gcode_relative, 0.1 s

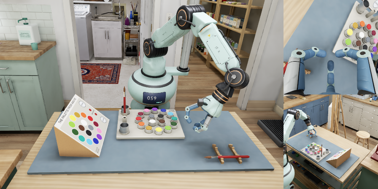R 541 93 100, -1 -54 -84, -100 1 1, 26, tips 0 -21 132, 18 11 132, -18 10 132. Base. Camera 1213 -171 591, -89 7 -45, 6 100 3

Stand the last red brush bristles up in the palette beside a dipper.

G91 G1 X12.8 Y16.5 Z-4.0 A3.8 B-0.2 C-0.1 S26.3
